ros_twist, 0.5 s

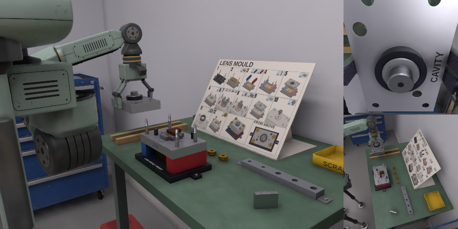R 546 292 977, 0 -1 -100, -100 5 0, 110. Base. Camera 76 -605 1188, 56 79 -24, 81 -58 -4

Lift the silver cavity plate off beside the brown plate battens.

twist: {linear: {x: 0.001, y: 0.006, z: -0.157}, angular: {x: -0.01, y: 0.00, z: 0.00}}
gripper: {position: 0.100}
cmd_vel: {linear: {x: 0.000, y: 0.000}, angular: {z: 0.000}}
